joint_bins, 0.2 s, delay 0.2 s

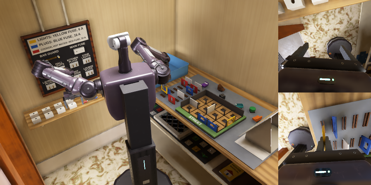R joints 112 -13 132 103 50 13 -8, 446 -387 110, 0 0 -100, 20 -98 0, 5. L joints -45 128 21 109 -53 15 136, 444 352 150, 0 0 -100, 0 -100 0, 110. Torso joints 749. Base. Camera -1098 226 1189, 80 -20 -56, -30 -95 -8

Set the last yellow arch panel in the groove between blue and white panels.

136 133 122 146 126 126 132 1 127 128 128 128 128 128 128 255 129 128 128 128
